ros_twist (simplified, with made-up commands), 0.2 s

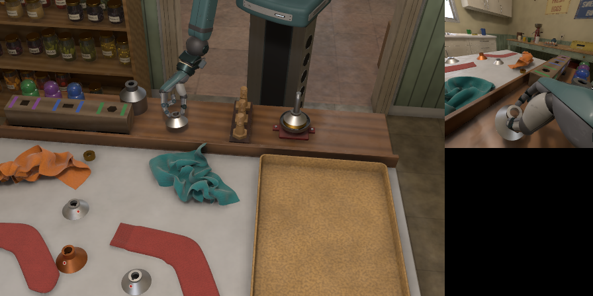R 670 -2 67, 39 44 -81, 75 -66 0, 16, tips 15 25 124, 16 68 125, 7 45 64. Base. Camera 1675 824 1163, -60 -38 -70, -54 84 0

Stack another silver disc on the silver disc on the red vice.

twist: {linear: {x: -0.041, y: 0.177, z: 0.146}, angular: {x: 0.00, y: -0.01, z: 0.31}}
gripper: {position: 0.001}
thumb: {thumb_x: 0.000, thumb_y: 0.000, thumb_z: 0.000}
index: {index_x: 0.000, index_y: 0.000, index_z: 0.000}
middle: {middle_x: 0.000, middle_y: 0.000, middle_z: 0.000}
cmd_vel: {linear: {x: 0.000, y: 0.000}, angular: {z: 0.00}}
